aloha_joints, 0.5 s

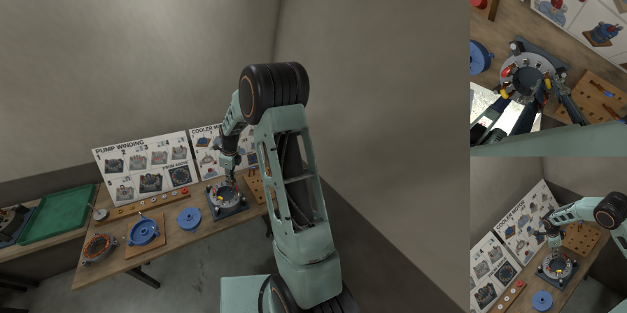R joints -14 36 1 101 0 43 -49, 514 129 84, -1 0 -100, 90 -43 -1, 24. Torso joints 425. Base. Camera 4 131 696, 74 -4 -67, -5 -100 0
[-0.244, 0.630, 0.018, 1.769, -0.007, 0.748, -0.859, 0.17, 0.425, 0.000, 0.000, 0.000]

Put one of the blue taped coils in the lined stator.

[-0.238, 0.598, 0.022, 1.758, -0.009, 0.791, -0.868, 0.17, 0.425, 0.000, 0.000, 0.000]
